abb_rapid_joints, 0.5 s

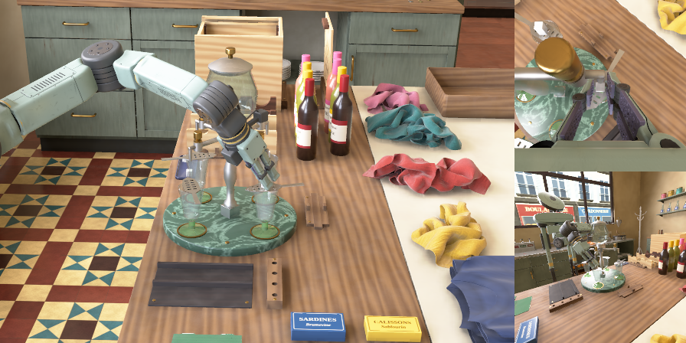R joints -49 107 89 98 108 91 -94, 840 91 166, 40 41 -82, 71 -71 0, 22. Torso joints 620. Base. Camera 832 -1401 858, 0 91 -42, 100 1 2
MoveAbsJ [-49.4,107.1,88.9,97.9,107.8,91.2,-93.6], vmax, fine, tool0;
g_MoveTo 21.8;
Set_torso [619.7];
Set_base [0.0,0.0,0.0];

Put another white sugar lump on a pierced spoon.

MoveAbsJ [-52.3,109.5,82.3,109.3,99.2,98.2,-103.4], vmax, fine, tool0;
Set_base [0.1,0.0,0.0];
